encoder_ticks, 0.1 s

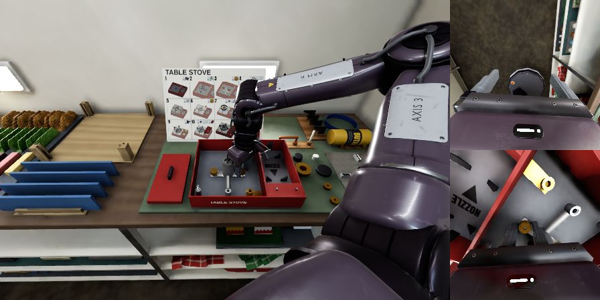R joints -38 122 25 114 -64 15 128, 425 -345 47, 1 0 -100, -12 99 0, 31. L joints 8 130 -13 117 -68 34 -19, 354 448 162, 0 0 -100, 71 -71 0, 110. Torso joints 621. Base. Head -36 43. Camera 121 -48 538, 59 -43 -68, -59 -81 0
1618,3433,2336,3346,1321,2223,3504,31,2139,3530,1902,3377,1278,2433,1834,110,621,0,0,2048,1639,2537

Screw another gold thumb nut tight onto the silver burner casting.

1623,3449,2322,3346,1333,2230,3381,31,2139,3530,1902,3377,1278,2433,1833,110,621,0,0,2048,1640,2538
